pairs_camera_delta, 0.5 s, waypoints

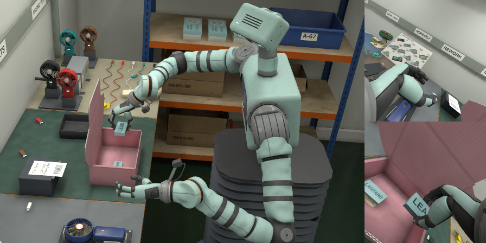R -230 22 1866, -7 84 53, -100 -8 -1, 35, tips 13 14 104, 17 62 105, 3 62 105. L -163 176 1456, -68 -24 69, 73 -32 60, 40, tips 13 -13 104, 18 -66 105, 3 -65 105. Base. Camera 1162, 7 -84 -53

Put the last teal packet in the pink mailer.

R: position x=-5 y=+57 z=+36 grip=-14 thumb thumb_x=+1 thumb_y=+12 thumb_z=-2 index index_x=+0 index_y=-7 index_z=-1 middle middle_x=+0 middle_y=-4 middle_z=-1 | L: position x=+0 y=+0 z=+0 grip=+1 thumb thumb_x=+0 thumb_y=+0 thumb_z=+0 index index_x=+0 index_y=+0 index_z=+0 middle middle_x=+0 middle_y=+0 middle_z=-1 | base forward=+0 left=+0 turn_left=+0.0
